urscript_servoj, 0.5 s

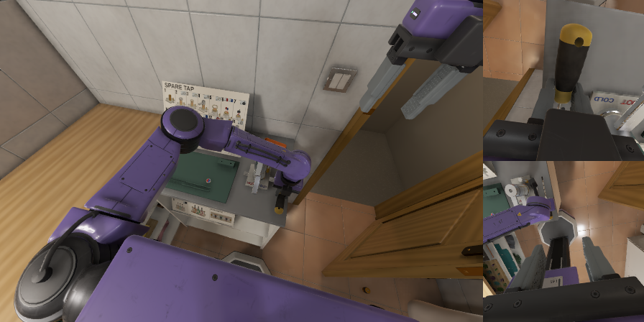R joints 151 37 70 91 85 139 1, 397 -159 501, 0 1 -100, -1 -100 -1, 55. L joints 96 1 65 86 -59 -79 -79, 427 -75 48, -1 1 -100, 6 100 1, 27. Torso joints 804. Base. Head 14 54. Camera 121 17 660, 56 14 -81, 25 -97 0
servoj([2.6396, 0.6444, 1.2265, 1.5907, 1.4909, 2.4268, 0.0256]) # right
rq_move(106) # right
servoj([1.6827, 0.0124, 1.1359, 1.5095, -1.0233, -1.3741, -1.3734]) # left
rq_move(181) # left
set_torso([0.804])
set_base([0.000, 0.000, 0.0000])
set_head([0.2481, 0.9509])

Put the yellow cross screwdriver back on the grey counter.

servoj([2.6380, 0.6458, 1.2275, 1.5929, 1.4915, 2.4244, 0.0287]) # right
servoj([1.6181, 0.0037, 1.1168, 1.4807, -1.0988, -1.3331, -1.3751]) # left
rq_move(208) # left
set_base([0.000, 0.000, -0.0003])
set_head([0.2455, 0.9496])
